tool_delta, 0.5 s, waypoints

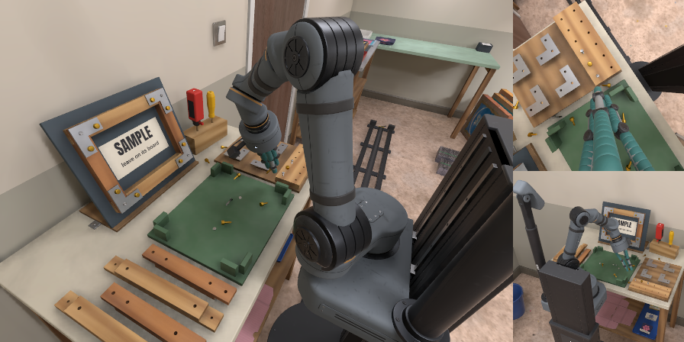R 83 498 665, 30 89 34, 93 -19 -32, 16. Base. Camera 582, 4 62 79, 100 -7 0

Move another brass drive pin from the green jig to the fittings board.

R535568541481536492498 B500500500
